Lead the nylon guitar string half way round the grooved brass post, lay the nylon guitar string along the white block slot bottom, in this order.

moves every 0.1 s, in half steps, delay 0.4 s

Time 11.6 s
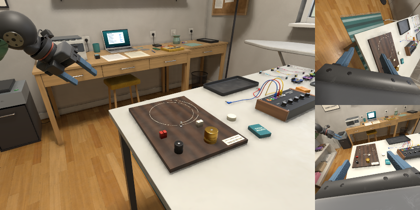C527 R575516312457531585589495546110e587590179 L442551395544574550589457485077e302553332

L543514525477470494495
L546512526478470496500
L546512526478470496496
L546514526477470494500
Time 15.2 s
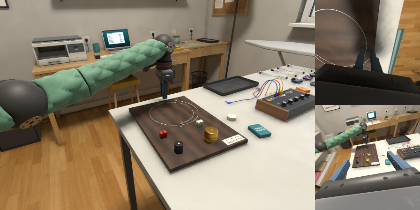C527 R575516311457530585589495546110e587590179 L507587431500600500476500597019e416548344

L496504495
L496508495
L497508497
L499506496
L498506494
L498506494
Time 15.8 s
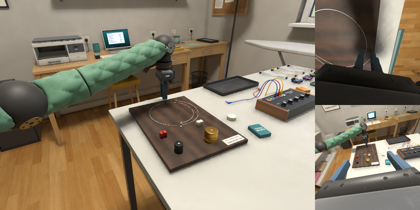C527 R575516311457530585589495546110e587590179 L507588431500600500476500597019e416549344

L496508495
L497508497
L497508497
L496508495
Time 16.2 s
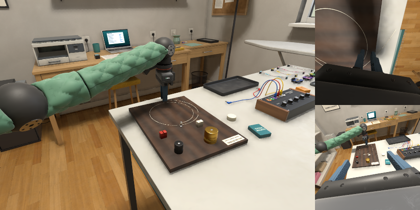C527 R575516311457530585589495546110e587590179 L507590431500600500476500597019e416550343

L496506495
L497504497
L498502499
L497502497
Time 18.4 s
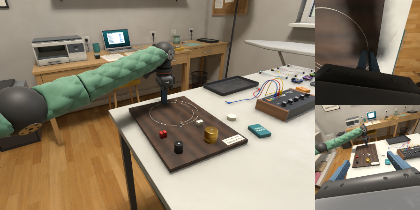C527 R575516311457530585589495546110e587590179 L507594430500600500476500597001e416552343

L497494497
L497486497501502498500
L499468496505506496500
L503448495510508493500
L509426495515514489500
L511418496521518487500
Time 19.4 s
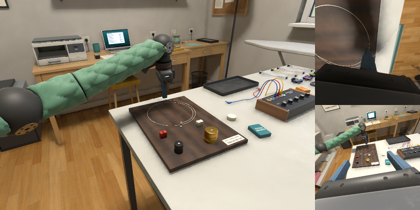C527 R575516311457530585589495546110e587590179 L508585430504600507482494598000e411553344

L545436505525530492500
L547440502523530493500
L553450496522530495500
L559460488522532497500
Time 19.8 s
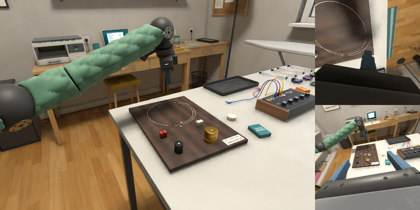C527 R575516311457530585589495546110e587590179 L514569430515596522499478598000e407551346

L569472481521534500500
L573476478520534502500
L573482472518534503500
L571484466516534504500
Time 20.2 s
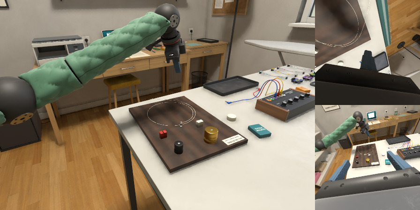C527 R575516311457530585589495546110e587590179 L524557431525591533517462591000e409547347

L565488459514534506500e546478488
L564490449513536509500
L558492445513536509500
L557494441511534509500
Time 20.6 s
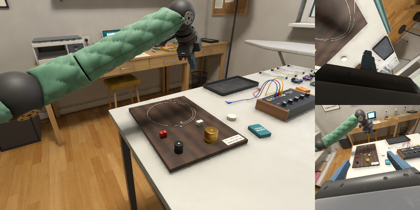C527 R576516311457530585589495546110e587590179 L539553426532586539539451578000e416543345

L552496438508534512500
L543496435505534515500
L533498431501534518500
L526498429498532520500
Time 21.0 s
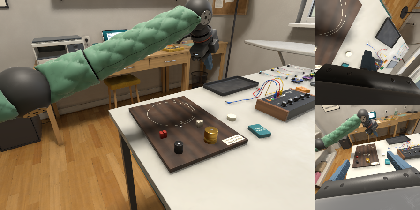C527 R575516311457530585589495546110e587590179 L553552417537585538559447561000e422541343

L522498428496532522500
L520498427494532523500
L514502431494532523500
L511504432492532523500
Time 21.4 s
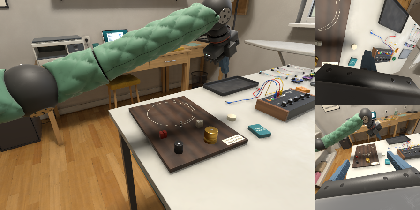C527 R576516311457530585589495546110e587590179 L562552404537587533577452542000e429539341

L502508432491530524500
L495510435489530524500
L491514436487528525500
L488514441486528523500
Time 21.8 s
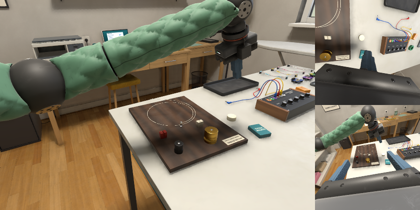C527 R575516311457530585589495546110e587590179 L567552390529593523591466524000e435535338

L488514441486526523500
L491512449487524521500
L492508461490518516500
L494504473493512511500
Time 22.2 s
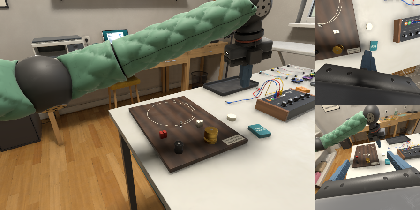C527 R575516311457530585589495546110e587590179 L567555377516598511598484506000e441533335

hold
hold
L496496499
hold
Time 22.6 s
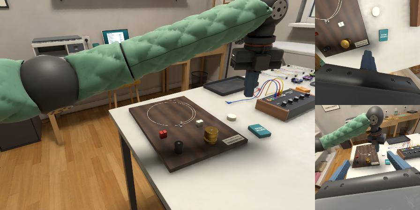C527 R576516311457530585589495546110e587590179 L566558367503600501599498490000e445533333

L496498499
L493498504501496498500
L486496510503490495510
L476496524503484491508
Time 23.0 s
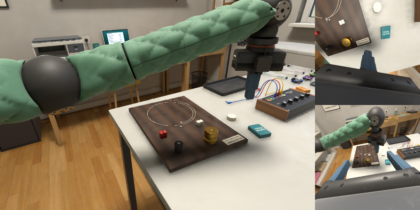C527 R575516311457530585589495546110e587590179 L565559365500600500599500487000e446533332

L466496533505476488511
L458496542506470486500
L457496544507468483509
L458496546509468481500e452524521
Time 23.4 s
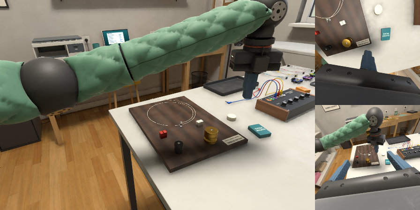C527 R576516311457530585589495546110e587590179 L564559367502600501600498492000e444534333

L458496546509468481505e453524518
L456498547507466483500e455522516
L456498547507466483506e458524513
L458496546507468483500
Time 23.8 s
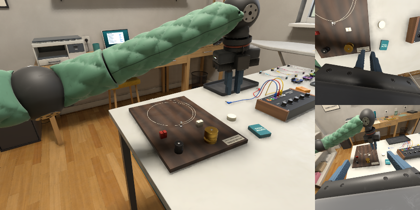C527 R575516311457530585589495546110e587590179 L556559376512599507598487512016e434539338

L457498544507468483504
L455500545505466484500
L459500544504466484500
L459506544501466489500
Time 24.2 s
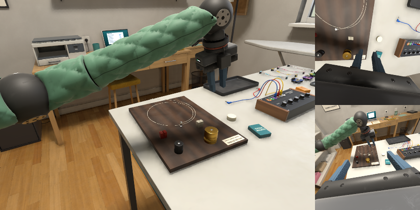C527 R575516311457530585589495546110e587590179 L548559385522596517590474533027e421544343

L460512541496466493500
L460518541491466499500
L458524542487464500503
L462524539485464500500
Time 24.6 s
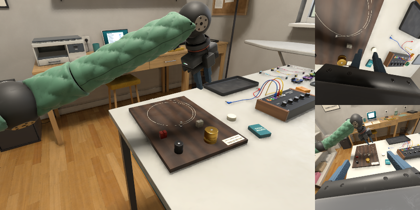C527 R575516311457530585589495546110e587590179 L540559395527593526576463553031e412550345

L460524541485464500500
L460522541486464502500
L462522539486464502500
L462522539485466500500
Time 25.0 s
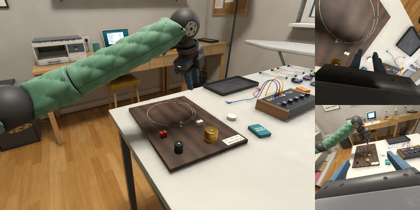C527 R575516311457530585589495546110e587590179 L532564404522594526560466572032e409552345

L460522541485464500500
L462524541486464502497
L464526538487466504500
L460530541485466505500
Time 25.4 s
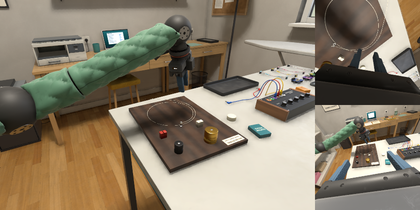C527 R575516311457530585589495546110e587590179 L525569412515597520540475588034e409553345

L460534541485468507491
L460540541483468507500
L464540538484470509500
L469532530488476508500
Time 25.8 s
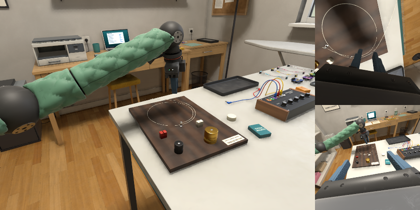C527 R575516311457530585589495546110e587590179 L518575421509599513517486598031e410552344

L477522522493484504500
L486514508497492503500
L490506503498496501497
hold
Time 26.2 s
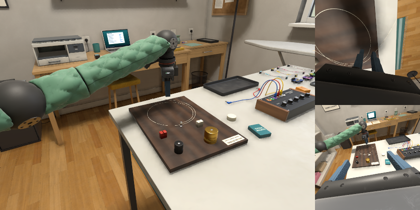C527 R575516311457531585589495546110e587590179 L510584430502600502495498600022e415549344

hold
hold
hold
hold
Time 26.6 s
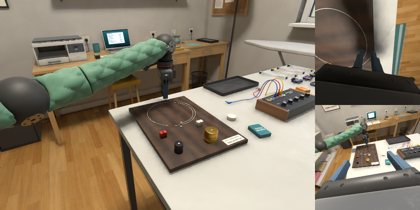C527 R575516311457530585589495546110e587590179 L508587432500600499489501599020e418546344

hold
hold
L494494495
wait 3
L494500495500496500500
L491502492500492500500
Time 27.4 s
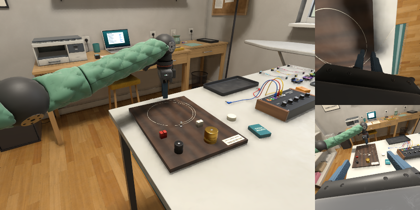C527 R575516311457530585589495546110e587590179 L508587432500600500489501599019e417547344

L486508490500488500500
L484510488500486500500
L484510490500486500500
L489506491500490500500
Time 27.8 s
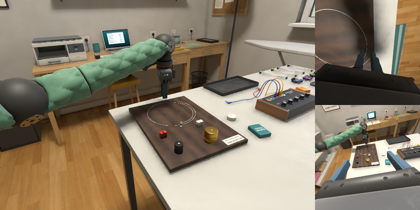C527 R575516311457530585589495546110e587590179 L507587432500600500488500599019e417547344

L492502494500494500500
hold
hold
hold
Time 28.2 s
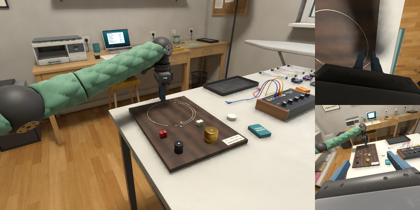C527 R575516311457530585589495546110e587590179 L505590430500600500479500598019e413551344

L498498499
L498502499
L498504499
L498506499
L498506499
L497508497
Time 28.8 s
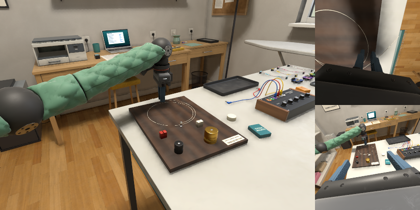C527 R575516311457530585589495546110e587590179 L505590430500600500477500597019e413553344

L497506497
L498504499
L498500499
L498500499
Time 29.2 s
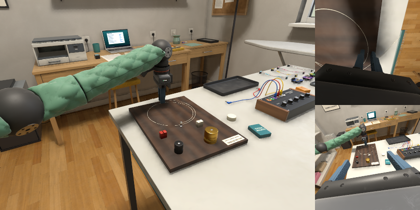C527 R575516311457530585589495546110e587590179 L505592430500600500477500597019e413553343

L497502497
L497502497
L497496497
hold
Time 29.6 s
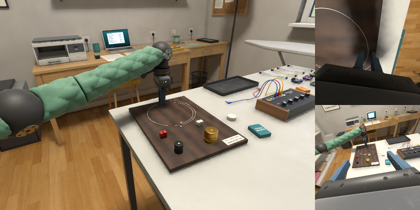C527 R575516311457530585589495546110e587590179 L505593430500600500477500597019e413554343

hold
hold
hold
hold
hold
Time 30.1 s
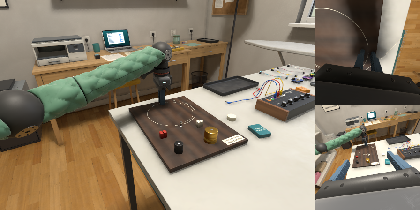C527 R575516311457530585589495546110e587590179 L505594430500600500477500597019e413554343

L498498499
L498500499500500500481
L498500499
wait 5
L499496498
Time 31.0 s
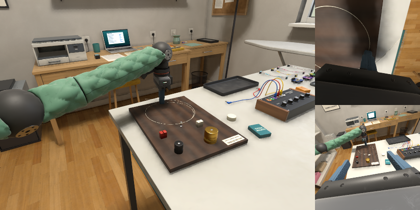C527 R575516311457530585589495546110e587590179 L505594430500600500477500597000e413554343

L499490498
L500478500503502497500
L500462500507504496500
L502446501512510492500
L506436500516512491500
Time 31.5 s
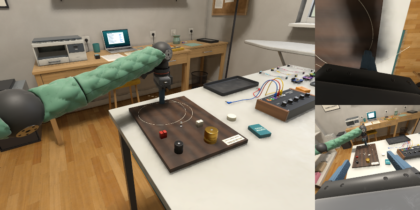C527 R575516311457530585589495546110e587590179 L505594430500600500477500597000e413554343

L508434500517514488500
L508440500515514489500
L504454501512512492500
L504470499507508496500
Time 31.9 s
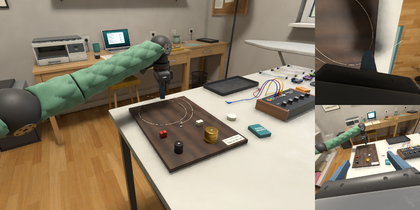C527 R575516311457530585589495546110e587590179 L506586430504600506481495598000e410554344

L499484498
L498492499502500499500
hold
hold
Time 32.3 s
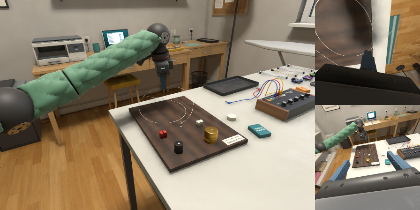C527 R575516311457530585589495546110e587590179 L508575430511598515489486598000e406554345

hold
L502490499501504498500
L509480501505508496500
L520464502513514496500
L530452503517520495500
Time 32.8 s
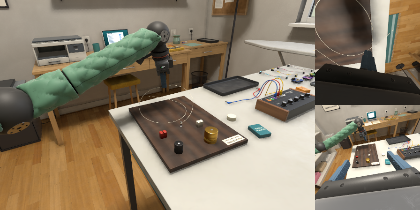C527 R575516311457530585589495546110e587590179 L508574430511598516490485598000e405553346

L537442505521524494500
L542438506523526493500
L545442503524528495500
L550448499524530495500
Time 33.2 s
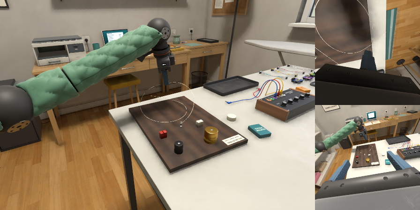C527 R575516311457530585589495546110e587590179 L511570431514597521497479598000e405552346

L558460493522532497500
L567470486518532499500
L573476480517534501500
L570480476518532503500
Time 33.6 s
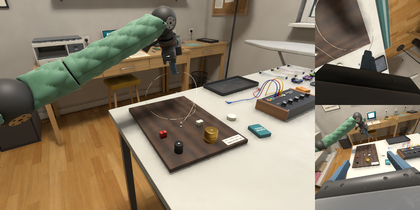C527 R575516311457530585589495546110e587590179 L520559432523592532514464592000e407548347

L572484470518534505500
L568486463516534505500
L562490456512534507500
L560492448511534509500e543482485
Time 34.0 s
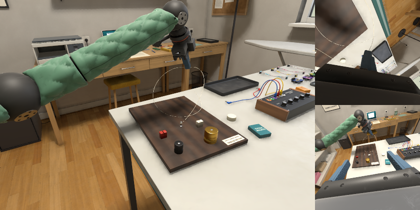C527 R576516311457530585589495546110e587590179 L534554429531587538534453581000e413545346

L558492443511534509500
L557492439510534512500
L546496440506532513500
L540498438505532515500
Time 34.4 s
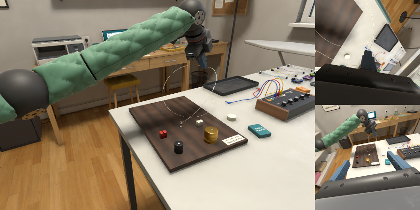C527 R575516311457530585589495546110e587590179 L548552422536585539554447565000e420542344

L530500434501532516500
L525498430498532520500
L520496429494532523500
L518498430494530523500
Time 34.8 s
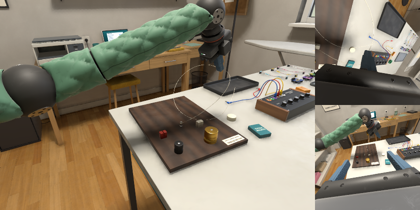C527 R576516311457530585589495546110e587590179 L560551410537586535572449547000e426539342

L514502431492530523500
L509508434492530521500
L500508437490528522500
L493512437488528522500
